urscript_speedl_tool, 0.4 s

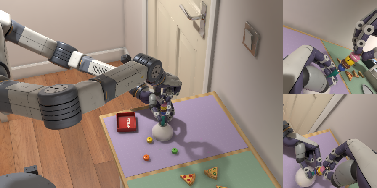R 65 1007 1197, 0 100 -1, 66 0 75, 5, tips 15 36 124, 23 56 125, 6 57 125, -10 43 56, -22 42 51. L 65 1097 1204, 10 21 -97, -99 1 -10, 6, tips 15 -36 125, 24 -57 126, 6 -57 125, -10 -43 56, -22 -42 51. Camera 1973, -1 63 77, 100 1 0

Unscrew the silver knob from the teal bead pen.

speedl(in_tool([-0.002, 0.001, 0.000, 0.01, 0.01, -1.62]), a=5) # right
rq_move(255) # right
set_thumb([0.000, 0.000, 0.000]) # right
set_index([0.000, 0.000, 0.000]) # right
set_middle([0.000, 0.000, 0.000]) # right
set_ring([0.000, 0.000, 0.000]) # right
set_little([0.000, 0.000, 0.000]) # right
speedl(in_tool([0.000, 0.000, 0.000, 0.00, 0.00, 0.00]), a=5) # left
rq_move(255) # left
set_thumb([0.000, 0.000, 0.000]) # left
set_index([0.000, 0.000, 0.000]) # left
set_middle([0.000, 0.000, 0.000]) # left
set_ring([0.000, 0.000, 0.000]) # left
set_little([0.000, 0.000, 0.000]) # left
